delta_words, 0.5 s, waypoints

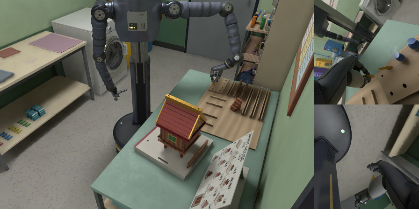R -298 1263 1755, 65 39 65, -66 71 24, 96, tips 15 -12 123, 21 106 124, 4 106 125, -13 107 122, -28 104 102. L 404 907 1417, -20 94 -27, 87 5 -48, 0, tips 15 -39 125, 16 -55 126, 6 -45 63, -10 -42 56, -22 -41 51. Base. Camera 1821, 1 62 78, 100 -1 0

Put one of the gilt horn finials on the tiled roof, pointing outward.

R right 0 L left 28 up 96 near 77 ccw 13t501488496i502512496m500501500r499499500l500500501 B500500500
